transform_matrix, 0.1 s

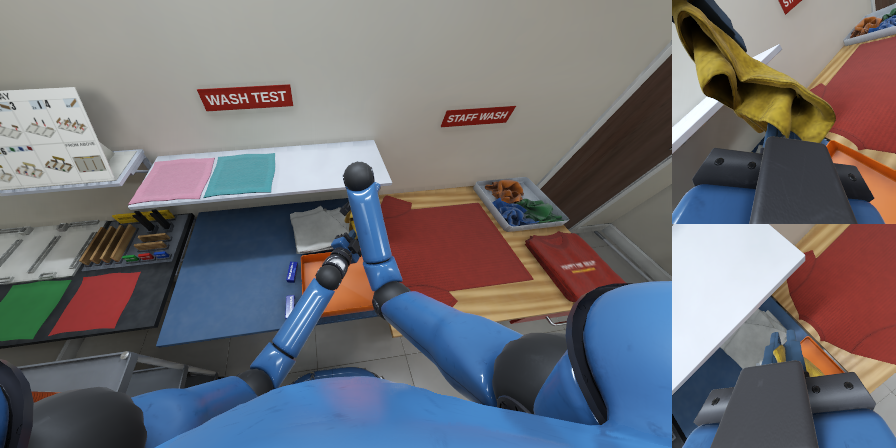R 653 -170 1216, 54 -27 -80, -54 -84 -8, 10. L 570 -138 1115, 83 -54 -14, -48 -55 -69, 7. Base. Head -6 52. Camera 105 -8 1761, 61 -6 -79, -11 -99 0
right matrix: 0.651 -0.535 0.539 0.653 -0.468 -0.841 -0.270 -0.170 0.597 -0.077 -0.798 1.216; gripper: 0.010
left matrix: -0.296 -0.478 0.827 0.570 -0.636 -0.548 -0.544 -0.138 0.713 -0.687 -0.142 1.115; gripper: 0.007
base: 0.000 0.000 0.000
head: -0.106 0.906

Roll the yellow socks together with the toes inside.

right matrix: 0.629 -0.532 0.566 0.654 -0.471 -0.841 -0.266 -0.169 0.618 -0.100 -0.780 1.228; gripper: 0.005
left matrix: -0.245 -0.530 0.812 0.572 -0.546 -0.616 -0.567 -0.138 0.801 -0.583 -0.138 1.119; gripper: 0.000
head: -0.105 0.908
